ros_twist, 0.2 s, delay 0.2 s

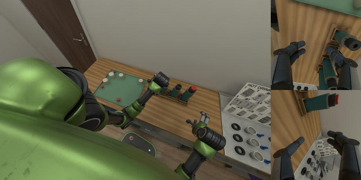R 462 -258 192, 89 -8 -46, 46 -5 89, 62, tips 0 -40 146, 12 39 147, -12 39 147. L 522 90 180, -1 -2 -100, 97 26 -2, 56, tips 0 37 145, 12 -36 147, -12 -36 146. Base. Head 31 58. Camera 92 35 820, 46 27 -84, 51 -86 0

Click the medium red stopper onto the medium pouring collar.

right_twist: {linear: {x: 0.000, y: 0.000, z: 0.000}, angular: {x: 0.00, y: 0.00, z: 0.00}}
right_gripper: {position: 0.063}
right_thumb: {thumb_x: 0.000, thumb_y: 0.000, thumb_z: 0.000}
right_index: {index_x: 0.000, index_y: 0.000, index_z: 0.000}
right_middle: {middle_x: 0.000, middle_y: 0.000, middle_z: 0.000}
left_twist: {linear: {x: -0.132, y: 0.226, z: -0.075}, angular: {x: 0.02, y: -0.02, z: 0.41}}
left_gripper: {position: 0.056}
left_thumb: {thumb_x: 0.000, thumb_y: 0.000, thumb_z: 0.000}
left_index: {index_x: 0.000, index_y: 0.000, index_z: 0.000}
left_middle: {middle_x: 0.000, middle_y: 0.000, middle_z: 0.000}
cmd_vel: {linear: {x: 0.000, y: 0.000}, angular: {z: 0.00}}
head: {pan: 0.00, tilt: 0.00}
